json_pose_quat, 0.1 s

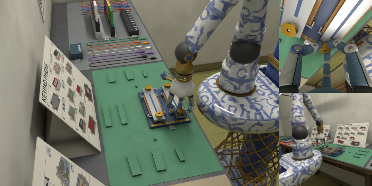R 327 70 52, -1 0 -100, -100 -5 1, 19, tips 0 -17 145, 15 4 145, -14 13 146. Base. Camera 662 822 768, -18 -77 -62, -97 23 -1
{"arm": {"position": [0.327, 0.070, 0.052], "rotation": [0.005, 0.723, -0.691, -0.002], "gripper": 0.019, "thumb": [0.000, -0.017, 0.145], "index": [0.015, 0.004, 0.145], "middle": [-0.014, 0.013, 0.146]}, "base": [0.000, 0.000, 0.000]}

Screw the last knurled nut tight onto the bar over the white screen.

{"arm": {"position": [0.325, 0.070, 0.053], "rotation": [0.006, 0.720, -0.694, -0.002], "gripper": 0.005, "thumb": [0.001, -0.002, 0.138], "index": [-0.009, 0.006, 0.134], "middle": [0.001, -0.010, 0.133]}}
